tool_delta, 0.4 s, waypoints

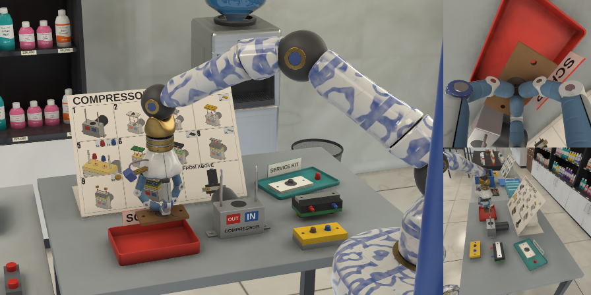R -127 713 1465, 0 100 1, -32 -1 95, 8, tips 0 -13 132, 10 5 133, -10 5 132. Base. Camera 797, 0 36 93, 100 -1 0

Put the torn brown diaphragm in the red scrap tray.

R504499519500500500492t500506496i493495494m505497496 B500500500
